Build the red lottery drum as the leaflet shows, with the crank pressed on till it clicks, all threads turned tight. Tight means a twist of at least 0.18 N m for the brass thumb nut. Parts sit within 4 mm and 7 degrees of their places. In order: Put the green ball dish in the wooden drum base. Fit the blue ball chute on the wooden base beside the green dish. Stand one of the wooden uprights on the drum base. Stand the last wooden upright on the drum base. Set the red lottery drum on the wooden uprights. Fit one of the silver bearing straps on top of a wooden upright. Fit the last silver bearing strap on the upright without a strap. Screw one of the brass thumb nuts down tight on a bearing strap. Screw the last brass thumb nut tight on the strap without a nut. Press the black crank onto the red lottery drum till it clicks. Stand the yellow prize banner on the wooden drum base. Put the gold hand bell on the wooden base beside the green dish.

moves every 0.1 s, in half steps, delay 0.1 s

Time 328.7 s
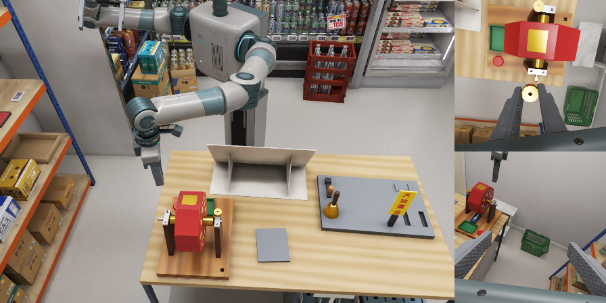C546 R375653559500551414403480488128e332680655 L439712423500600500519500402025e508662472

L498588501
L501588502
L503584503
L503572503
L504556502
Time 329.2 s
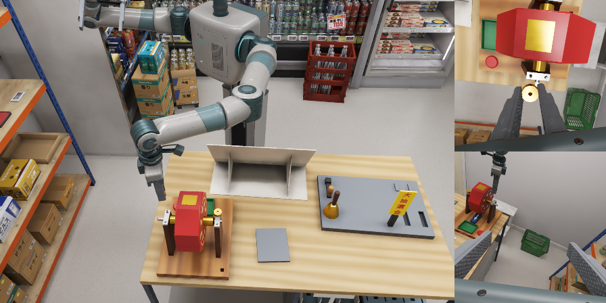C546 R376653559500551414403480488128e332680655 L438731423500600500520500402025e510671470

L503534503
hold
hold
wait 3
L503496500
L504496499
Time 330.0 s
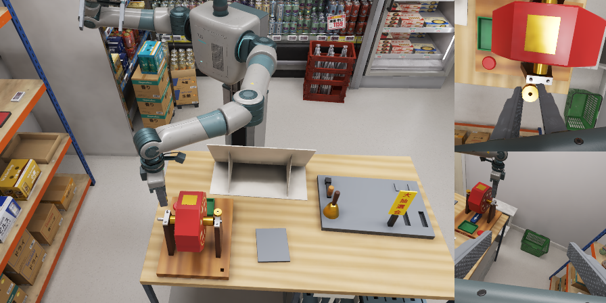C546 R376653559500551414403480488128e332680655 L438737423500600500520500402025e511675469

hold
hold
hold
L503512503502498499500
L504526502
L504542502
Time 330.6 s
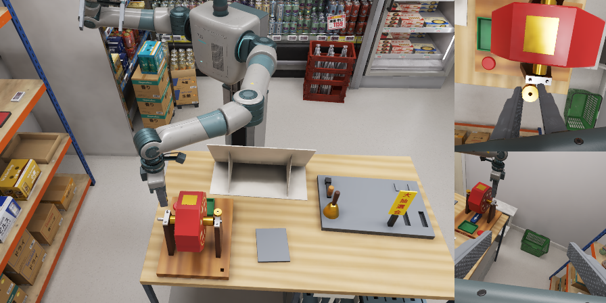C546 R376653559500551414403480488128e332680655 L439737423500600500520500402025e511676469

L504548502
L504546502
L504534502
L504520502
hold
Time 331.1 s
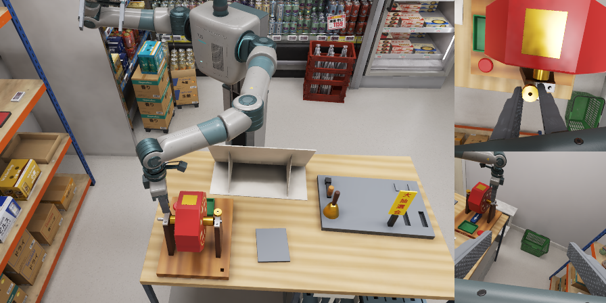C546 R376653558500551414403480488128e332680655 L439747423501600500521500402025e511680468

L503500503
hold
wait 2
L501502502
L501506502
L503512503
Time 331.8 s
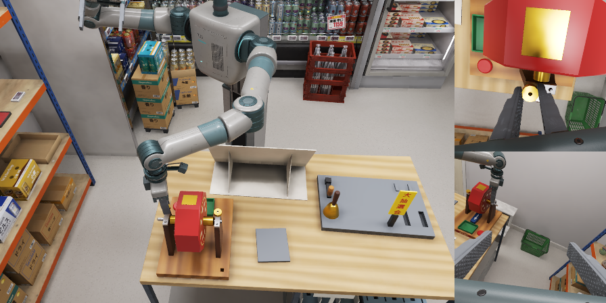C546 R376653559500551414403480488128e332680655 L439749423501600500521500402025e511681468

L503512503
L504512502
L503510503
hold
L503502503
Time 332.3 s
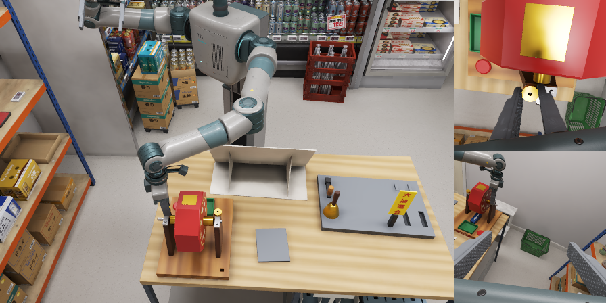C546 R376653559500551414403480488128e332680655 L439751423501600500521500402025e512683468

hold
hold
L503500503500546500500
L503500503500592500500
L503500503500626500500
L503500503503636500500
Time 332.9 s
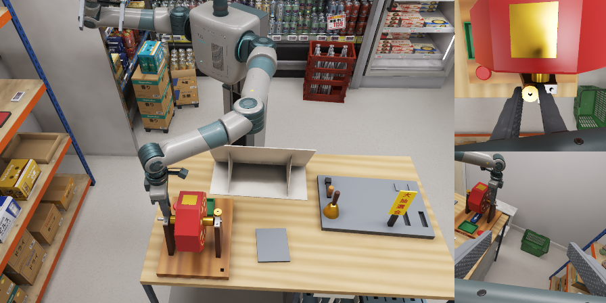C546 R376653559500551414403480488128e332680655 L439751423501600500499500400025e512683468

L503500503503640500500
L503500503503640500500
L503500503501640502500
L503500503501640502500
L503500503500640500500e490502500
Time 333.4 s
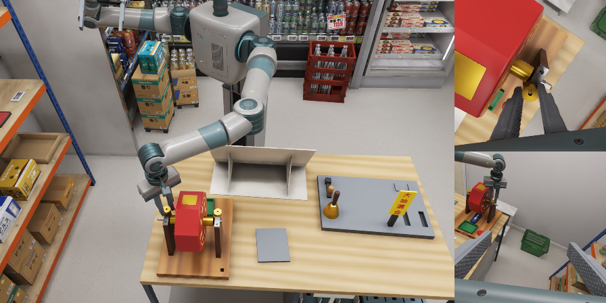C546 R375653559500551414403480488128e332680655 L439752423500600500409500458025e512684468

L503500503502640499500
L501500502502638499500
L503500503503638500500
L503500503503638500500
L503500503503640500500
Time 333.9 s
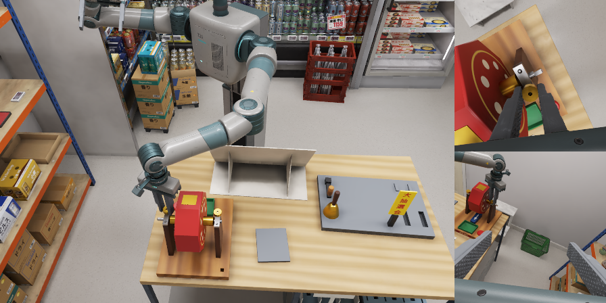C546 R375653559500551414403480488128e332680655 L439752423501600500413501549025e512684468

L503500503503640500500
L503500503503640500500
L503500503503638500500
L503500503503638500500
L503500503503638500500
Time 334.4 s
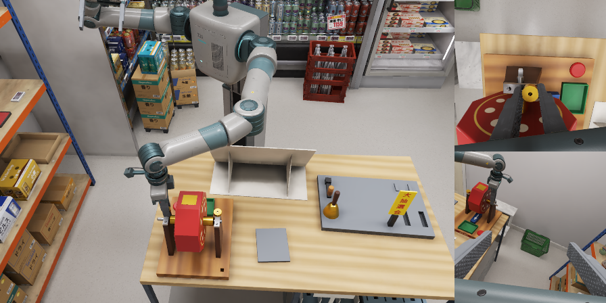C546 R375653559500551414403480488128e332680655 L439752423501600500508500600025e512685468

L503500503503640500500
L503500503503640500500
L503500503502640499500e490498503
L503500503502638499500
L503500503502638499500
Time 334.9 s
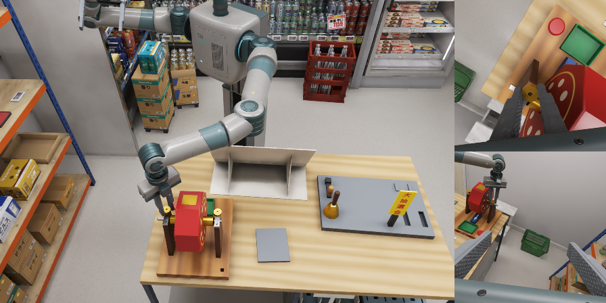C546 R376653559500551414403480488128e332680655 L439752423500600500590500544025e512685468

L503500503502640499500
L503498503502640499500
L503498503502640499500
L503500503502632499510
L503500503502592499500
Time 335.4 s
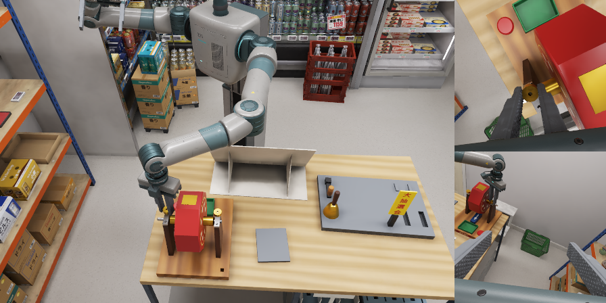C546 R376653559500551414403480488128e332680655 L439752423500600500589500454025e512685468

L503498503500548500500
L501496502500516500500
L503496500500496500500
L503498500500456500500
L501498502499412498500
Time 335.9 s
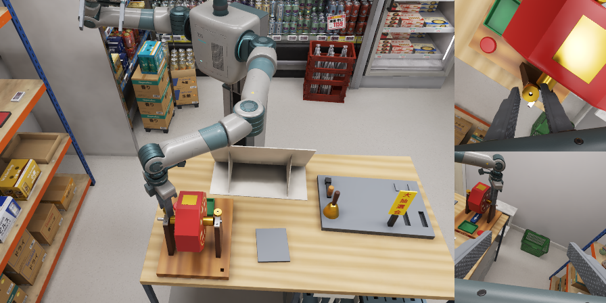C546 R376653559500551414403480488128e332680655 L439752423501600500563500422035e512685468

L503498503499380498500
L503498503499368498500
L503498503498364501500
L503498503498364501500
L501498502498364501500e494496502
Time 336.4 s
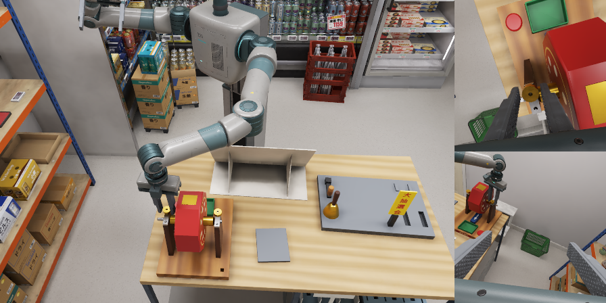C546 R375653559500551414403480488128e332680655 L439752423501600500600499502035e512685468

L503498500500364500500
L501498502500364500500
L501498502500366500500
L501496502497366500500
L503496503497364500500
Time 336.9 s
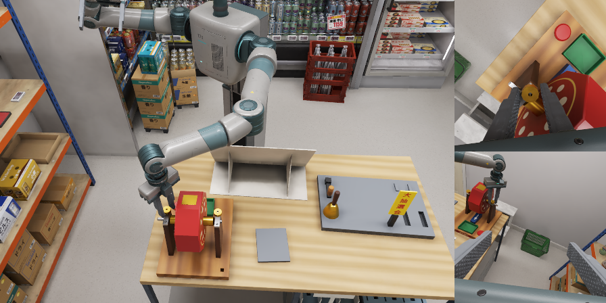C546 R375653559500551414403480488128e332680655 L439752423501600501551499586035e511685468

L503498503497364500500
L503498503500364500500
L501498502500364500500
L501498502500364500500
L501498502497366500500
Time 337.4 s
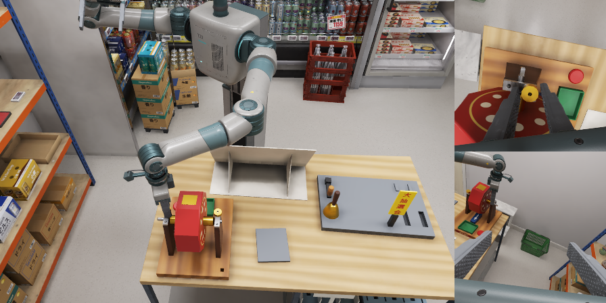C546 R376653559500551414403480488128e332680655 L439752423501600501463500593035e511685468

L503498503497366500500e490494500
L503498503497366500500
L504498502498364501500
L504498502500364500500
L503498500500364500500
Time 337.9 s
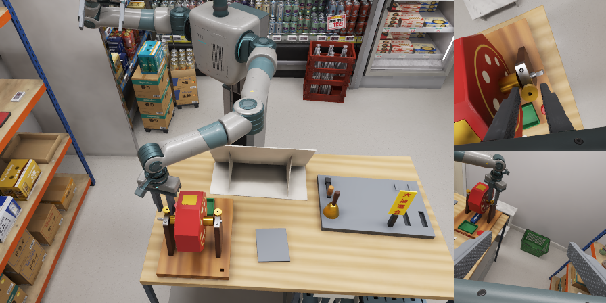C546 R376653559500551414403480488128e332680655 L439752423501600500400501509035e512683468

L501498502500364500500
L501498502499364498500
L503498503499364498500
L503498503499366498500
L503498503498366501500
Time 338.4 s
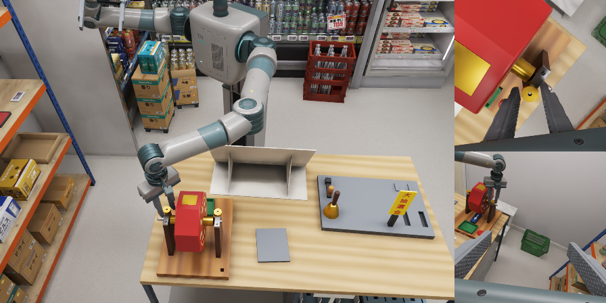C546 R375653559500551414403480488128e332680655 L439752423501600500432501426035e511683468

L503498503498372501500
L503498503500408500500
hold
hold
L501498502500498500484
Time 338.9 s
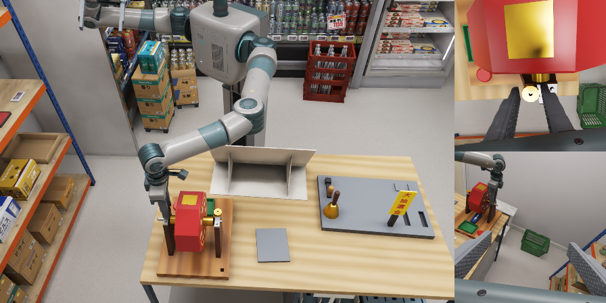C546 R376653559500551414403480488128e332680655 L439752423501600501505500400035e512683468

hold
hold
hold
hold
L503498503500500500490
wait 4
L503500503
hold
hold
L503500503500544500500
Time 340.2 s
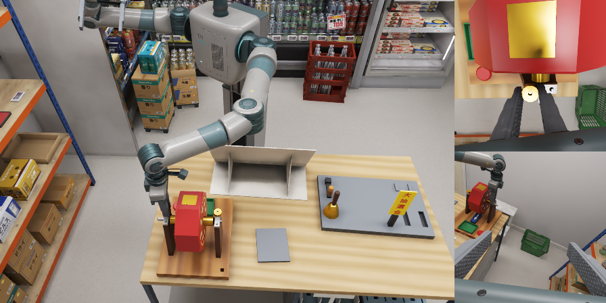C546 R376653559500551414403480488128e332680655 L439752423501600501506500400025e511683468

L503500503500590500500
L503500503500624500500
L503500503500634500500
L503500503501636502500e490500500
L503500503501636502500
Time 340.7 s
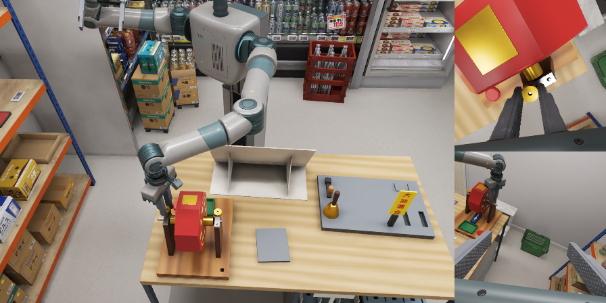C546 R376653559500551414403480488128e332680655 L439752423501600500448501415025e512684468

L503500503501636502500
L503500503501636502500
L503498503503636500500
L503498503503636500500
L503498503503634500500
